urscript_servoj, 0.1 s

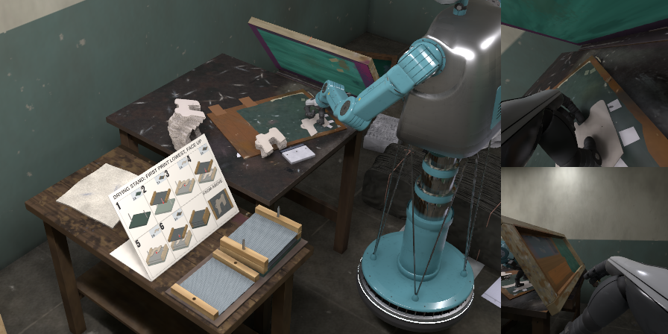R joints -63 53 12 113 20 29 62, 251 -330 196, 39 67 -63, 91 -18 38, 96, tips 15 -9 124, 21 103 125, 4 103 125. L joints 39 6 -57 63 8 -50 42, 531 27 61, -1 0 -100, -97 23 0, 17, tips 17 -24 107, 17 -68 108, 6 -44 65. Torso joints 370. Base. Camera -662 1903 1500, 50 -62 -60, -77 -63 1
servoj([-1.1020, 0.9216, 0.2131, 1.9749, 0.3441, 0.4982, 1.0767]) # right
rq_move(0) # right
set_thumb([0.015, -0.009, 0.124]) # right
set_index([0.021, 0.103, 0.125]) # right
set_middle([0.004, 0.103, 0.125]) # right
servoj([0.6757, 0.0975, -0.9890, 1.0919, 0.1330, -0.8787, 0.7310]) # left
rq_move(209) # left
set_thumb([0.017, -0.024, 0.107]) # left
set_index([0.017, -0.068, 0.108]) # left
set_middle([0.006, -0.044, 0.065]) # left
set_torso([0.370])
set_base([0.000, 0.000, 0.0000])

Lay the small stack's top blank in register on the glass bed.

servoj([-0.9477, 1.0424, 0.0537, 1.8954, 0.3843, 0.5564, 1.2090]) # right
rq_move(53) # right
set_thumb([0.015, 0.003, 0.124]) # right
set_index([0.021, 0.090, 0.125]) # right
set_middle([0.004, 0.091, 0.125]) # right
servoj([0.6762, 0.0969, -0.9892, 1.0900, 0.1343, -0.8784, 0.7299]) # left
rq_move(204) # left
set_thumb([0.017, -0.022, 0.107]) # left
set_index([0.017, -0.070, 0.108]) # left
set_middle([0.006, -0.044, 0.066]) # left
